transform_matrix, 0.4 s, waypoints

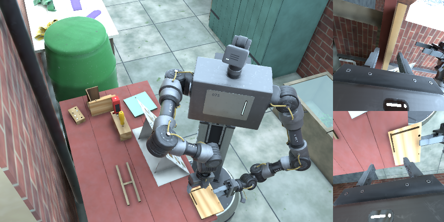R 413 -74 169, 6 -9 -99, -52 85 -11, 79. L 340 31 7, 53 -85 0, 0 0 100, 50. Base. Camera 1172 -139 1576, -65 -9 -75, -18 98 4
right matrix: -0.854 -0.517 0.060 0.413 -0.520 0.849 -0.095 -0.074 -0.002 -0.112 -0.994 0.169; gripper: 0.079
left matrix: 0.846 0.000 0.533 0.340 0.533 0.002 -0.846 0.031 -0.001 1.000 0.002 0.007; gripper: 0.050
base: 0.000 0.000 0.000

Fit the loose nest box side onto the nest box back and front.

right matrix: -0.854 -0.517 0.060 0.413 -0.520 0.849 -0.094 -0.075 -0.002 -0.111 -0.994 0.169
left matrix: 0.846 0.002 0.534 0.354 0.534 -0.001 -0.846 0.008 -0.001 1.000 -0.002 0.007
